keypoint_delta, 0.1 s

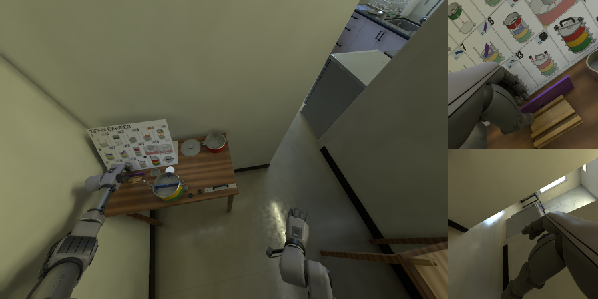R 303 731 73, 45 88 17, 18 -27 95, 96, tips 15 -12 123, 26 105 124, 5 106 125, -16 106 122, -40 102 103. L -579 845 357, -1 100 7, 15 7 -99, 22, tips 15 -29 124, 22 -65 126, 5 -65 125, -11 -40 66, -27 -37 59. Base. Head 12 58. Camera 886, 0 84 54, 100 0 0

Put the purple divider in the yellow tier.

Rt500500500 L500500500498499508501501491t500496500i499506499m500505500r500500500l500500500
